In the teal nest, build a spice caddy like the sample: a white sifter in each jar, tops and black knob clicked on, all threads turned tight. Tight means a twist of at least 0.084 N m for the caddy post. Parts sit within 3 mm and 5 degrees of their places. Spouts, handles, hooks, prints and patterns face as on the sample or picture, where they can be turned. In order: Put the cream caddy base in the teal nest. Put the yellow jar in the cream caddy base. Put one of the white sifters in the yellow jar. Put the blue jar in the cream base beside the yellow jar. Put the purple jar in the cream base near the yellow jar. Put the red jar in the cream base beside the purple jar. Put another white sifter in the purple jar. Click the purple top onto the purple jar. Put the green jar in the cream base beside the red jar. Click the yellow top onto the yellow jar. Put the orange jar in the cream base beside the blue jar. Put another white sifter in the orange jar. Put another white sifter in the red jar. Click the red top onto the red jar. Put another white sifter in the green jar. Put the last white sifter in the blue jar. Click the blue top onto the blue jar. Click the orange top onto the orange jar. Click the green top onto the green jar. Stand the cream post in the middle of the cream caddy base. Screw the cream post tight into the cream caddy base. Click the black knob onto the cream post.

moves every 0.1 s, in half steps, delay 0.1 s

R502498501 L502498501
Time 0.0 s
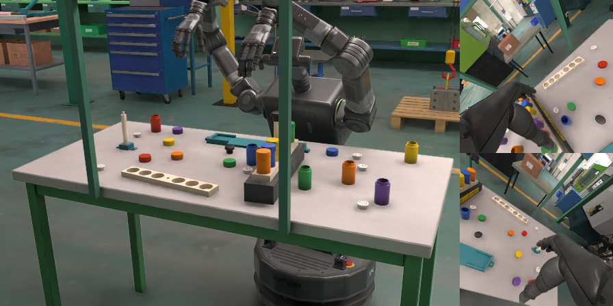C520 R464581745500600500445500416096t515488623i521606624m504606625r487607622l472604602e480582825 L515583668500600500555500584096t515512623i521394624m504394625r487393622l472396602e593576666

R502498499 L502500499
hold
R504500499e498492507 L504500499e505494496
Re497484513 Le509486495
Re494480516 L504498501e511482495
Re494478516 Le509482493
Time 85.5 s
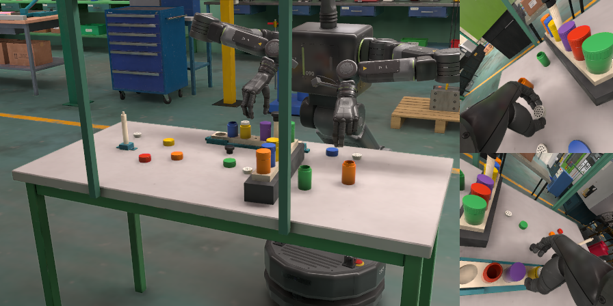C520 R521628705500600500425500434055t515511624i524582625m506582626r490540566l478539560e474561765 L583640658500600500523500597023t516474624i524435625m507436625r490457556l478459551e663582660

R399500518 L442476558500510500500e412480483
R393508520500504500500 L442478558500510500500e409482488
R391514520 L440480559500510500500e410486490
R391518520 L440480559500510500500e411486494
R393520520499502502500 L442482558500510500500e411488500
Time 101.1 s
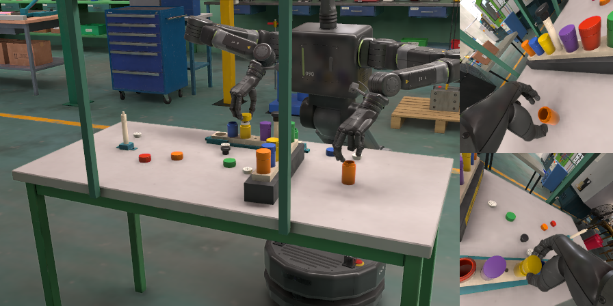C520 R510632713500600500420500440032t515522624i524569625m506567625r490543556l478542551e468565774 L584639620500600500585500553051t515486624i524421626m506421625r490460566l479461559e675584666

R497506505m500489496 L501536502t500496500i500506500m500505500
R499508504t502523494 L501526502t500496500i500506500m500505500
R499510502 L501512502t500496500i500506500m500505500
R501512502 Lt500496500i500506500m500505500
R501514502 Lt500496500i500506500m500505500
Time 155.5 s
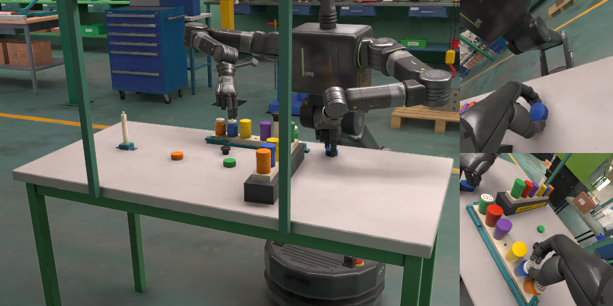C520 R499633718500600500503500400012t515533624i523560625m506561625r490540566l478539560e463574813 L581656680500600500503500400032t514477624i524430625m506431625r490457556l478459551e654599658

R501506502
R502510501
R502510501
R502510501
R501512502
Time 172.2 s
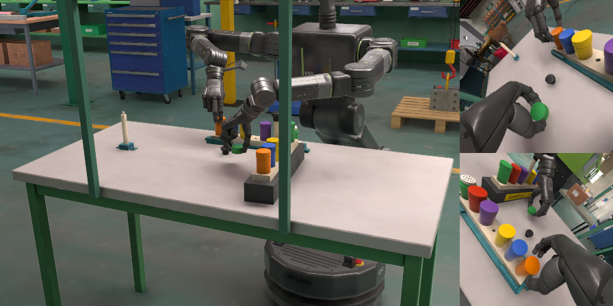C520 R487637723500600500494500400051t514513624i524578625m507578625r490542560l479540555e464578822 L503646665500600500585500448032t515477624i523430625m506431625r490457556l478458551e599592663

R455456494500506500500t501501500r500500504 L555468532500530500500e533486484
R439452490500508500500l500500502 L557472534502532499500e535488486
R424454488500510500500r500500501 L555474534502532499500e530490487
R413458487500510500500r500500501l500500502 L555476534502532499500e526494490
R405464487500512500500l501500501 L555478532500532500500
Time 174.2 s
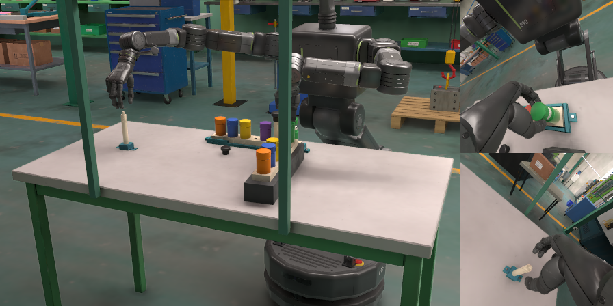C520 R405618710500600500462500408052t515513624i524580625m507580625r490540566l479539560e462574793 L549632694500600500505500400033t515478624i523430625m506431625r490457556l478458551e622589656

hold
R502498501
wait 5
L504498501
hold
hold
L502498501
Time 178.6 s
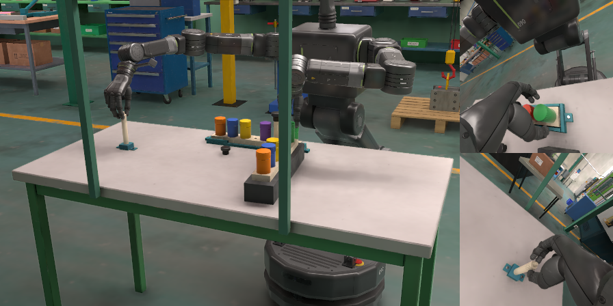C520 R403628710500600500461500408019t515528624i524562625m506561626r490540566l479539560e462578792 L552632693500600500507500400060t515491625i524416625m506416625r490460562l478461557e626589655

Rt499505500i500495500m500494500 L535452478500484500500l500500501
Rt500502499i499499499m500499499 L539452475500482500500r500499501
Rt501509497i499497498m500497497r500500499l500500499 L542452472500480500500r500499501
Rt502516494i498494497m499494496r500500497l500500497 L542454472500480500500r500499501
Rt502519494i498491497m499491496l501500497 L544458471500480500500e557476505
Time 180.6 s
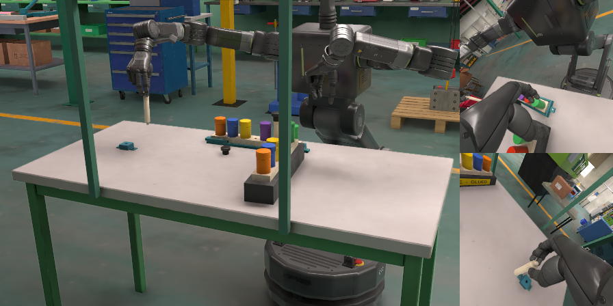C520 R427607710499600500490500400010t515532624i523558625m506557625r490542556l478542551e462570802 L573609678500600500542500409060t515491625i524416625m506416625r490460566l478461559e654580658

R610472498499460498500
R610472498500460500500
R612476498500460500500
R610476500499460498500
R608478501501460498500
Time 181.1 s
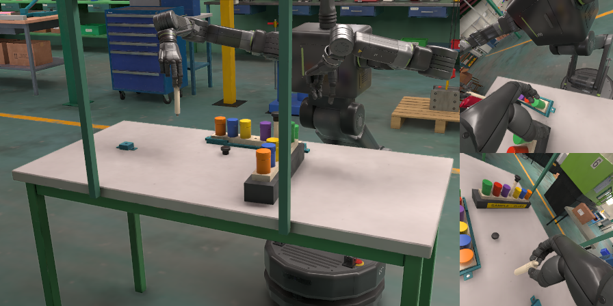C520 R452601710499600500522500402010t515532624i523558625m506557625r490542556l478542551e463568806 L573609678500600500542500409060t515491625i524416625m506416625r490460566l478461559e654580658

R610478498501460498500e502488485
R610480498500460500500e503484481
R608480499500462500500e503486481
R608484499500462500500e503488472
R608486499499460498500e503488466
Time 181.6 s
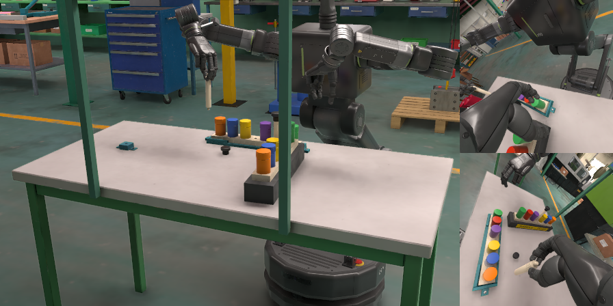C520 R482596709499600500557500418010t515533624i523558625m506557625r490542556l478542551e463566803 L573609678500600500542500409060t515491625i524416625m506416625r490460566l478461559e654580657

R606492499501460498500
R602498500501462498500
R592510501500468500500
R581524500500472500500
R563542501500476500500e502506470
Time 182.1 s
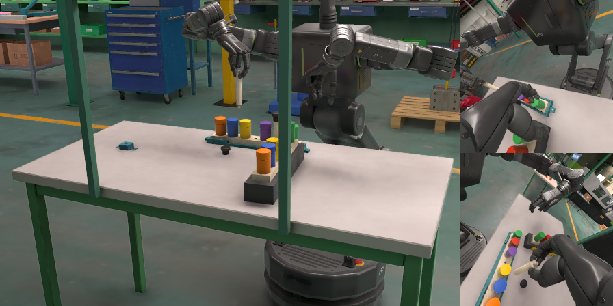C520 R508595709500600500581501441010t515533624i523558625m506557625r490542556l478542551e464564793 L573609678500600500542500409060t515491625i524416625m506416625r490460566l478461559e654580658

R548560501499482498500
R530572502499490498500
R517576501499494498500
R507570502
R502560501e496524499
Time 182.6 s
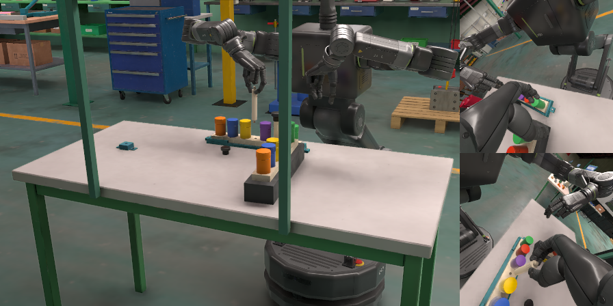C520 R519611709500600500588500453010t515533624i523558625m506557625r490542556l478542551e464569788 L573609678500600500542500409060t515491625i524416625m506416625r490460566l478461559e654580657

R501540502e498512501
R501524502
R501510502
hold
R501498502
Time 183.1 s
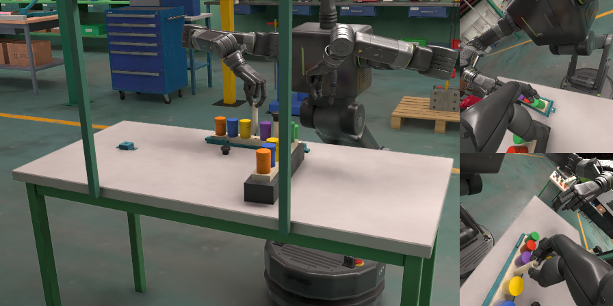C520 R519621709500600500588500453010t515533624i523558625m506557625r490542556l478542551e463573788 L573609678500600500542500409060t515491625i524416625m506416625r490460566l478461559e654580658

hold
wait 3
Rt500516495m500493497r500501500
R499498504 L499498504
hold
hold
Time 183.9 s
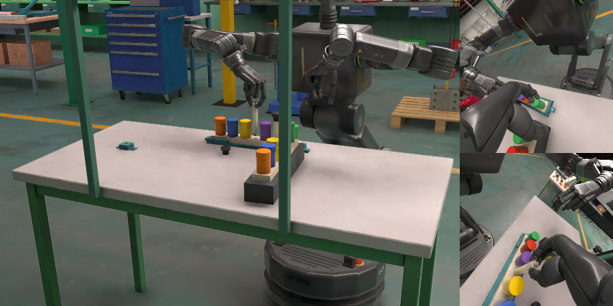C520 R519621709500600500588500453010t514532624i523558625m506557625r490543556l478542551e463573788 L573609678500600500542500409060t515491625i524416625m506416625r490460566l478461559e654580658

hold
R502498499t501511497i499494498m499494498
R503500497
R505502496
R503502497t502512496
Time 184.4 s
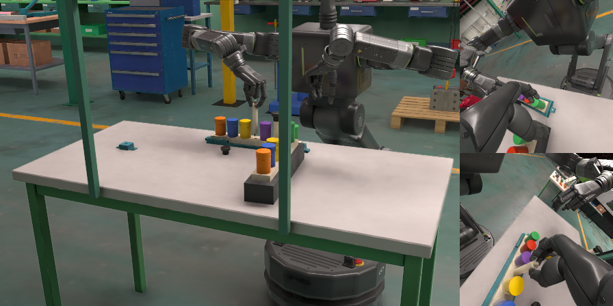C520 R519621709500600500588500453011t514532624i524558625m506557626r490543556l478542551e463573788 L573609678500600500542500409060t515491625i524416625m506416625r490460566l478461559e654580658

R504502499
R502504499
R502506501
R501508502
R497506503
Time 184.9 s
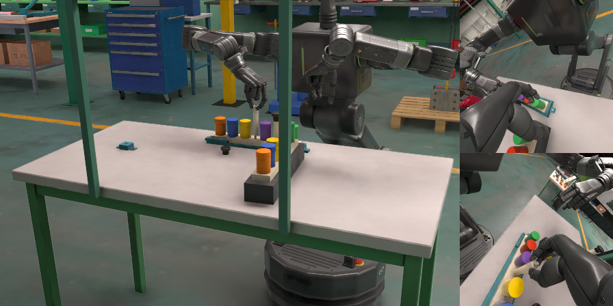C520 R520623708500600500588500453011t514532624i524558625m506557626r490543556l478542551e463573787 L573609678500600500542500409060t515491625i524416625m506416625r490460566l478461559e654580658

R495506505
Ri499493498m500494497
R499500504t502513496
hold
hold
hold
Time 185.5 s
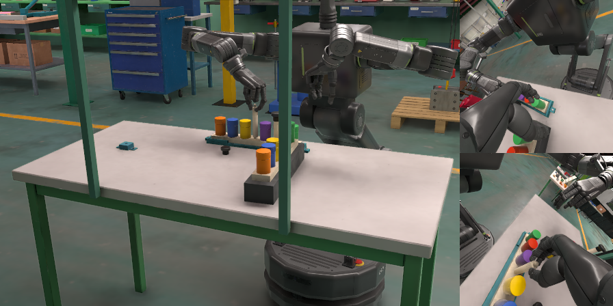C520 R519624709500600500588500453011t515532624i524558625m506557625r490543556l478542551e463574787 L573609678500600500542500409060t515491625i524416625m506416625r490460566l478461559e654580658

R501496502499514502500t502514496i498493497m500494497
R501496502499534502500t502515496i498492497
R501498502500558500500t502515495e500472531
R501498502500574500500t503517494m500493496e508450529
R501496502500580500500i498491497
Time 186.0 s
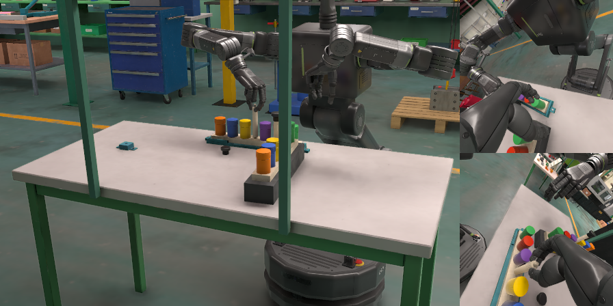C520 R519624709500600500571500430010t514532624i524558625m506557625r490543556l478542551e463572791 L573609678500600500542500409060t515491625i524416625m506416625r490460566l478461559e654580658

R502496501498580501500m500492496
R502498501498582501500e507476496
R502498501500584500500e500506477
R502498499500586500500e496524457
R502498499500594500500
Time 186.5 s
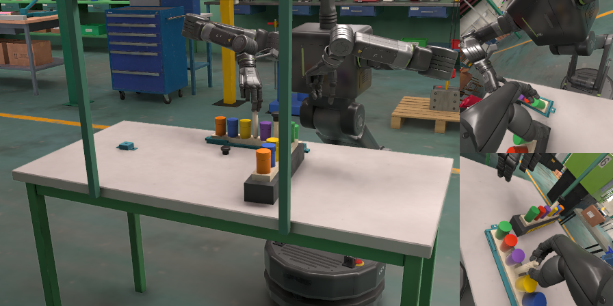C520 R519624709500600500508500400010t515532624i523558625m506557625r490543556l478542551e464564793 L573609678500600500542500409060t515491625i524416625m506416625r490460566l478461559e654580657

R500496500500600500500
R502496499500602500500e534468401
R502498499500602500500e548456397
R502496501499576502500 L502498501
R502498501501536502500
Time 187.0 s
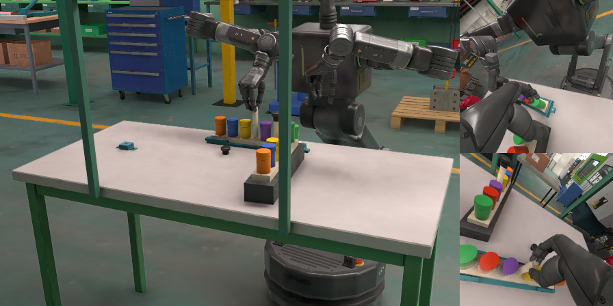C520 R519624709501600500436500423010t514532624i523557625m506557625r490543556l478542551e470560773 L573609678500600500542500409060t515491625i524416625m506416625r490460566l478461559e654580658

hold
R501498502502502499500
hold
hold
R502496501500496500500t503511497i499494498m499495498
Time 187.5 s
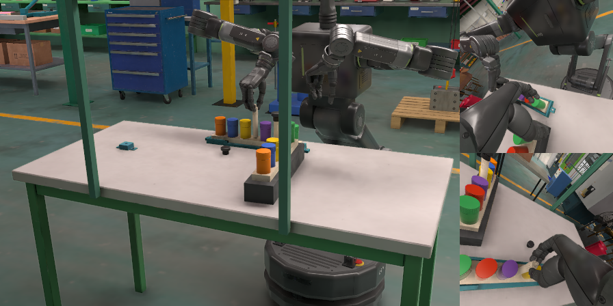C520 R519624709500600500424500435010t514532624i523558625m506557625r490543556l478542551e473558768 L573609678500600500542500409060t515491625i524416625m506416625r490460566l478461559e654580658

R502498501500492500500t501503500i500499500m500499500
R502498501500490500500t500499500i500501500m500501500
R502498501500488500500t500499500i500501500m501501500
R502498501500478500500t500498499i500502499m500502499e491500521
R501498502502462499500t500498500i500503500m500502500
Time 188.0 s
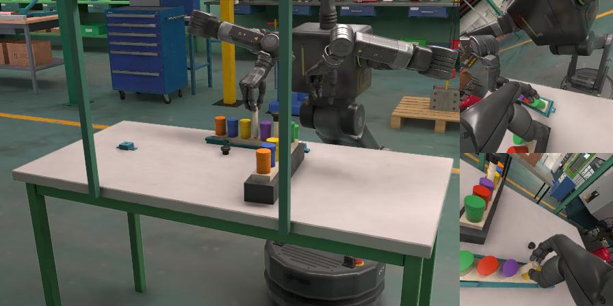C520 R519624709500600499430499429015t514530624i524559626m506559626r490543556l478542551e472559769 L573609678500600500542500409060t515491625i524416625m506416625r490460566l478461559e654580658

R501498502502432499500t501495500i500507500m500508500r500499502l500499501
R499498504500406500500m500507500r500500504l500498505e464532593
R497498505500398500500t501498500i500504500r500499503l500499504e470522598
R499498504500402500500t500501500m500501500r500497504l501498504e486496581
R501498502499410498500r500498504l501499504e497484557
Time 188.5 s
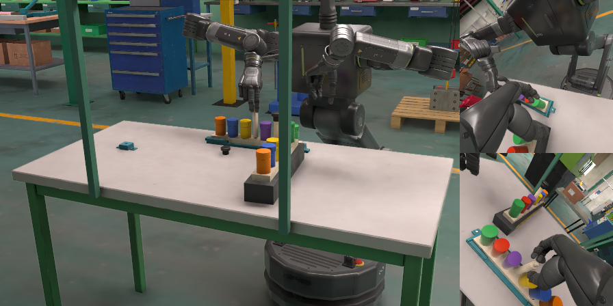C520 R519624709499600501491501400026t515525624i524566625m506567625r490542560l478540555e466563786 L573609678500600500542500409060t515491625i524416625m506416625r490460566l478461559e654580657

R502498499498418499500t500501500r500498504l501499504
R500498500498424499500r500500502
R499498502500422500500r500500502
R499498502500420500500
R501498502500418500500r500500502
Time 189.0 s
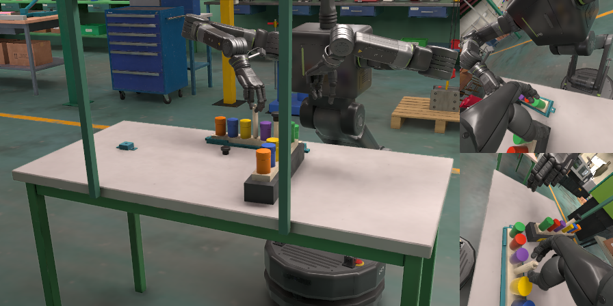C520 R519624709499600500558501419025t515527624i524567625m506567625r490540565l479539559e464565794 L573609678500600500542500409060t515491625i524416625m506416625r490460566l478461559e654580657

R502500501500408500500e498538451
R502498501500396500500
R502498501500388500500e513528415
R502498501500384500500
R502498501500384500500e532512400
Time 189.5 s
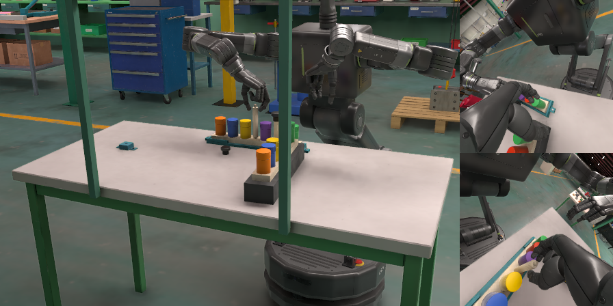C520 R519624709500600500600500492025t515527624i524567625m506567625r490540566l479539559e464574781 L573609678500600500542500409060t515491625i524416625m506416625r490460566l478461559e654580658

R501498502500386500500l500500501
R501498502501384502500e544502406
R501500502501386502500
R501498502501418502500e537496440
R499498502501462502500
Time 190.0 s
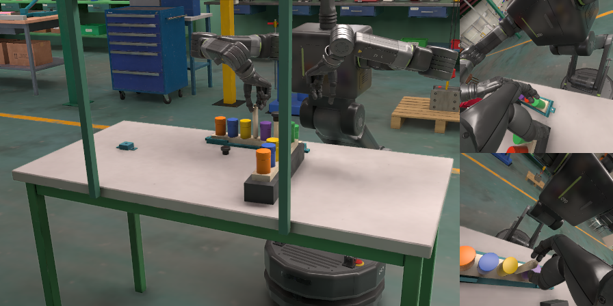C520 R519624709501600500562499579025t515527624i524567625m506567625r490540566l479539560e474577757 L573609678500600500542500409060t515491625i524416625m506416625r490460566l478461559e654580657

hold
hold
hold
hold
R501498502498504501500i500499500m500499500
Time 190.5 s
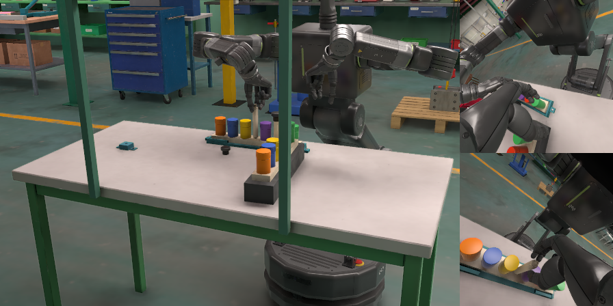C520 R519624709500600500555500584025t515527624i524567625m506567625r490540566l479539560e476576754 L573609678500600500542500409060t515491625i524416625m506416625r490460566l478461559e654580658

R501498502498508501500t500504500i500495500m500495500
R501498502500512500500
R501498502500516500500t500504500i500495500m500495500
R499498502500524500500t500503500i500494500m500495500
R499498502500538500500t500503500i500499500m500495500e484500525
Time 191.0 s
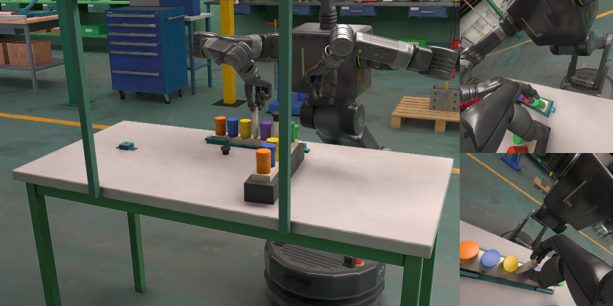C520 R519624709500600500563500578016t515531624i524562626m506561625r490540566l479539560e475576755 L573609678500600500542500409060t515491625i524416625m506416625r490460566l478461559e654580658

R499498502500566500500t500503501m500495500
R499500502498594501500t501503499i499496499m500498499e462494573
R499500504498610499500t502509497i499491498m500496497r500500498l500501498
R499498504498614499500t502516494i498488496m499493496r500500497l501500497e463488598
R499498502499616498500t502517494r500500497l501501497
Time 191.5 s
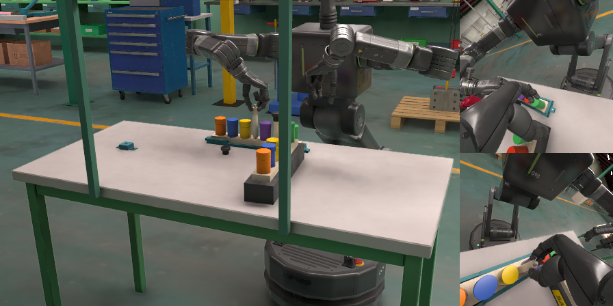C520 R519624709499600500598501518011t514532624i524559626m507558625r490540565l479539559e468575769 L573609678500600500542500409060t515491625i524416625m506416625r490460566l478461559e654580658

R501498502500612500500t503518494i498489496m499492497r500500497l501501497
R501496502498606501500m500493497r500500497e489468580
R502496501498600501500r500500497l500500498e501444568
R502496501498590499500r500500497l500500498
R502496501498582499500
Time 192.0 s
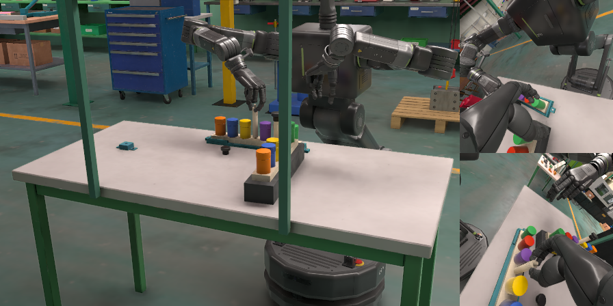C520 R519624709499600500573501432010t514533624i524558625m506557625r490540561l479540555e464568790 L573609678500600500542500409060t515491625i524416625m506416625r490460566l478461559e654580658

R502496501499576498500t504518494r500501497l500501498
R503498503500574500500
R502498501500576500500e503492487
R502498501500576500500r500501499l500501498e496524470
R502498499500584500500e494534450
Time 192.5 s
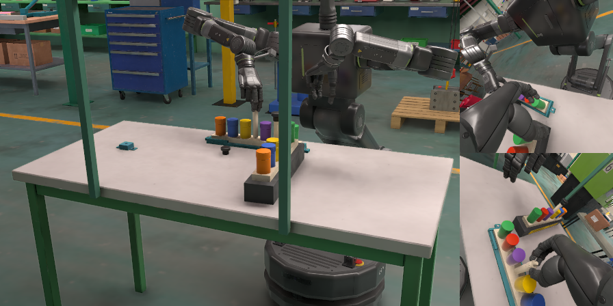C520 R519624709500600500515500401010t514533624i524558625m506557625r490541557l479541552e466559794 L573609678500600500542500409060t515491625i524416625m506416625r490460566l478461559e654580657

R502498499500596500500
R502498499500608500500t505518494r499501499
R504498499501612502500
R504496501499594502500e548470399
R504496501499552502500
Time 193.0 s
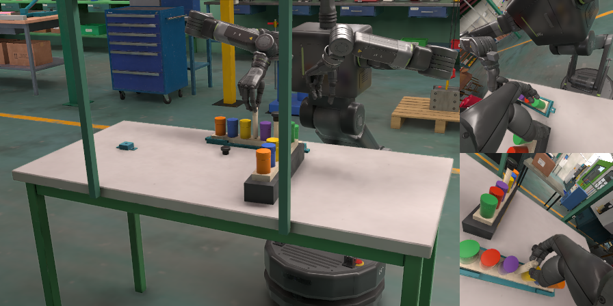C520 R519625709501600500442500419010t514533624i524558625m506557625r490542556l478542551e470560775 L573609678500600500542500409060t515491625i524416625m506416625r490460566l478461559e654579658

R502498501501518502500
hold
hold
R502498501502500499500
Rt504515495i498491497m500495498r500501500
R502498499502496499500t502506499i499497499m500498499
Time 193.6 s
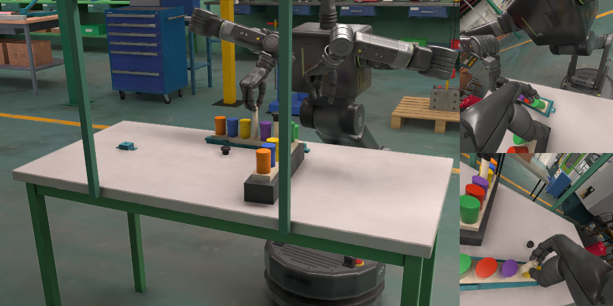C520 R519624709499600499425499434010t514533624i524558625m506557625r490542556l478542551e474557768 L573609678500600500542500409060t515491625i524416625m506416625r490460566l478461559e654580658

R502498499502492499500t500499500i500501500m500501500r500499500
R502498501502490499500t500499500i500501500r500499500
R502498501500490500500t500498500i500501500m500502500
R502498501500480500500t500498500i500502500m500502500
R502500501502466499500t501495500i500506500m500506500r500500501l500500501
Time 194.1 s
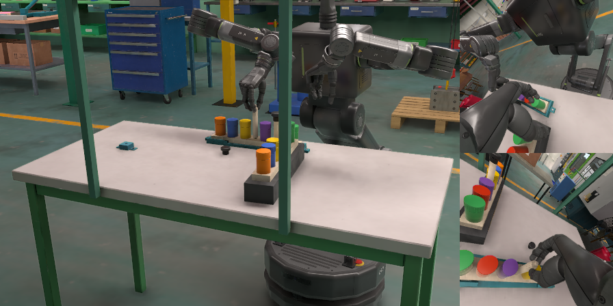C520 R519624709499600499430499429015t513530624i525560626m506560625r490542556l478542551e473558769 L573609678500600500542500409060t515491625i524416625m506416625r490460566l478461559e654580658

R501500502502436499500t501494500i500506500m500508500r500500503l500499503
R499500504500408500500t501497500i499504500r500499504l501497504e462532594
R497498505500398500500t501500500m500502500r500499507l500499504e468528599
R497498505500402500500l500499502e481518580
R498496501499408498500r500500504l500500502
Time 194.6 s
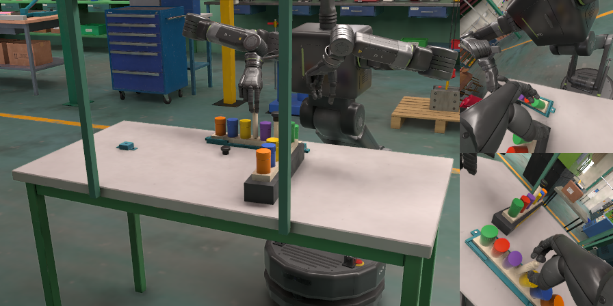C520 R519625709499600501489501401026t515526624i524566626m506567625r490540563l478540555e466563786 L573609678500600500542500409060t515491625i524416625m506416625r490460566l478461559e654580657

R500496500499416498500r500500502
R500498500499420498500l501500502
R500498500498418501500r500500501
R501498502498414501500l500500502e489564484
R501498502500412500500l500500502e491576467
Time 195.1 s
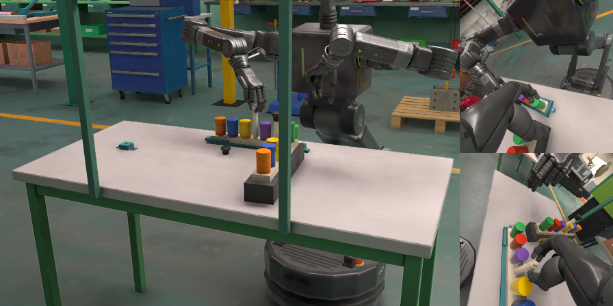C520 R519624709499600500559500419025t515526624i524566626m506567625r490540566l479539558e463569794 L573609678500600500542500409060t515491625i524416625m506416625r490460566l478461559e654580657

R501500504502402499500
R501498502500392500500
R502498501500386500500
R502498501500386500500e527514403
R502498501500386500500e535500403
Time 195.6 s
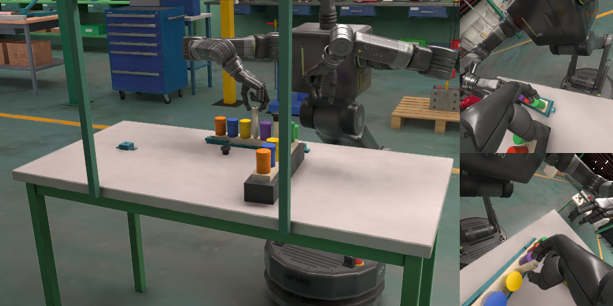C520 R519624709500600500600500496025t515526624i524566626m506567625r490540566l478539559e464582779 L573609678500600500542500409060t515491625i524416625m506416625r490460566l478461559e654580658

R502498501498386501500e540488408
R501498502499384502500
R501500502501390502500e547476418
R501498502501426502500e533470449
R499498502501468502500
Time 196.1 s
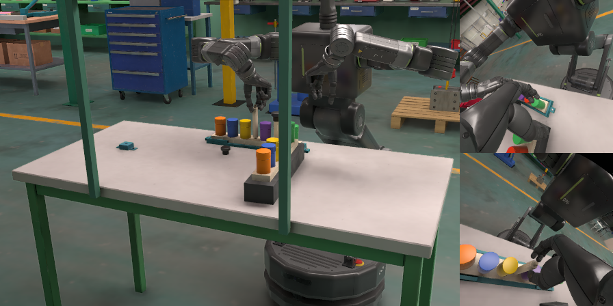C520 R519624709501600500560500580025t515526624i524566626m506567625r490540566l478539559e474581757 L573609678500600500542500409060t515491625i524416625m506416625r490460566l478461559e654580658

hold
R499500502
hold
R501498502500502500500t500504500i500494499m500495500
R501498502500506500500
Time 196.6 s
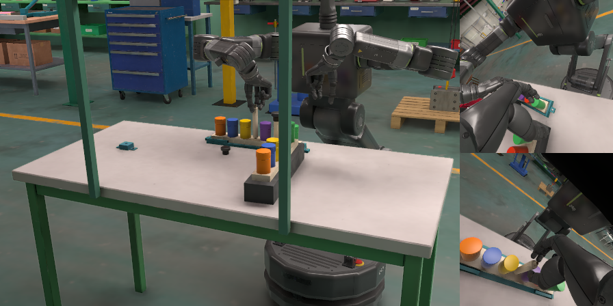C520 R519624709500600500554500584025t515527624i524566626m506567625r490540566l478539559e476578754 L573609678500600500542500409060t515491625i524416625m506416625r490460566l478461559e654580658

R501498502498510501500t500504500i500494500m500495500
R499498502498514501500t500504500i500496500m500495500
R499498504500520500500i500501500m500495500
R499498502500528500500t500504500m500495500
R499498502500536500500t501503499i499497499m500499499e487496520
